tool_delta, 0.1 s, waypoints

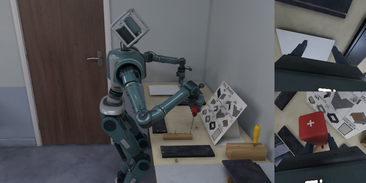R 346 630 1326, 28 83 49, 83 5 -56, 42. L 386 742 2070, -1 100 -1, 0 -1 -100, 84. Base. Camera 829, 0 36 93, 100 1 0

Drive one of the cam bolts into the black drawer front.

R497500503500500500490 L500500501 B500500500
